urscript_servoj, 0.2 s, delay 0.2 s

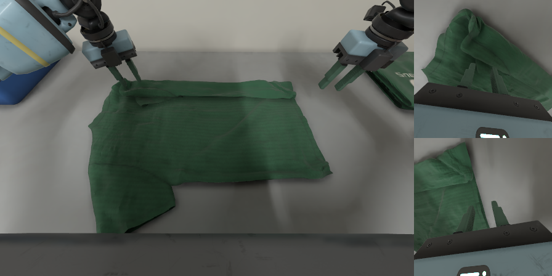R joints 117 53 -65 89 88 -101 36, 577 -336 115, 9 12 -99, 0 -99 -12, 39. L joints 119 35 -72 76 -96 96 -121, 637 234 85, 8 -11 -99, 33 -93 13, 35. Torso joints 302. Base. Head 0 56. Camera 217 0 391, 56 0 -83, 0 -100 0
servoj([2.0385, 0.9267, -1.1358, 1.5589, 1.5425, -1.7665, 0.6229]) # right
rq_move(166) # right
servoj([2.0747, 0.6177, -1.2520, 1.3232, -1.6745, 1.6817, -2.1111]) # left
rq_move(175) # left
set_torso([0.302])
set_base([0.000, 0.000, 0.0000])
set_head([0.0014, 0.9777])

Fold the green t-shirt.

servoj([2.0896, 0.9339, -1.1556, 1.6402, 1.4955, -1.8612, 0.6786]) # right
servoj([2.1223, 0.5397, -1.3026, 1.3362, -1.7162, 1.7793, -1.9330]) # left
set_head([0.0014, 0.9764])
